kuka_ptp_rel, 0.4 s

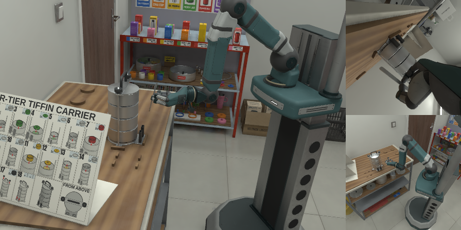R joints 5 45 132 -90 -91, 613 -80 1044, 74 -67 6, 67 75 2, 0, tips 17 35 106, 19 54 108, 6 44 64. Torso joints 702. Base. Camera 1079 1163 1620, -37 -82 -45, -92 38 6

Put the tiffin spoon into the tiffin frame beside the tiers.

PTP_REL {A1 -4.75, A2 -0.02, A3 -0.61, A4 1.23, A5 -1.45}
